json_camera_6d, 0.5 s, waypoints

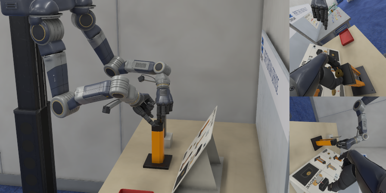R 28 91 1651, 66 71 25, -5 -29 96, 59, tips 15 -4 124, 16 97 126, 6 43 74, -10 40 66, -21 39 59. L 74 101 1920, 1 96 29, -3 -29 96, 22, tips 13 -27 124, 24 -62 126, 6 -65 125, -10 -41 57, -21 -41 52. Base. Camera 871, -1 -96 -29
{"right": {"position": [0.028, 0.091, 1.651], "rotation": [-0.753, 0.640, 0.155, -0.048, -0.288, 0.956], "gripper": 0.059, "thumb": [0.015, -0.004, 0.124], "index": [0.016, 0.097, 0.126], "middle": [0.006, 0.043, 0.074], "ring": [-0.010, 0.040, 0.066], "little": [-0.021, 0.039, 0.059]}, "left": {"position": [0.074, 0.101, 1.920], "rotation": [-0.999, 0.016, -0.028, -0.032, -0.291, 0.956], "gripper": 0.022, "thumb": [0.013, -0.027, 0.124], "index": [0.024, -0.062, 0.126], "middle": [0.006, -0.065, 0.125], "ring": [-0.010, -0.041, 0.057], "little": [-0.021, -0.041, 0.052]}, "base": [0.000, 0.000, 0.000]}

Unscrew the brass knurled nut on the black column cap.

{"right": {"position": [0.028, 0.091, 1.652], "rotation": [-0.759, 0.634, 0.148, -0.048, -0.282, 0.958], "gripper": 0.059, "thumb": [0.015, -0.004, 0.125], "index": [0.016, 0.097, 0.126], "middle": [0.007, 0.043, 0.074], "ring": [-0.010, 0.041, 0.066], "little": [-0.021, 0.039, 0.060]}, "left": {"position": [0.074, 0.101, 1.920], "rotation": [-0.471, 0.257, -0.844, -0.882, -0.128, 0.453], "gripper": 0.007, "thumb": [0.019, -0.043, 0.120], "index": [0.023, -0.052, 0.123], "middle": [0.005, -0.056, 0.121], "ring": [-0.010, -0.042, 0.057], "little": [-0.021, -0.040, 0.052]}, "base": [0.000, 0.000, 0.000]}
